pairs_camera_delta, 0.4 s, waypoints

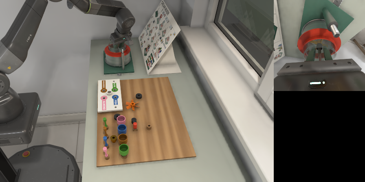R -109 -245 1304, -25 47 85, -80 39 -45, 27. Base. Camera 773, 0 -75 -66

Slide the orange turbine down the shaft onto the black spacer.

position x=+1 y=-104 z=-97 rotation rx=+0.1 ry=+0.1 rz=-0.1 | base forward=+0 left=+0 turn_left=+0.0
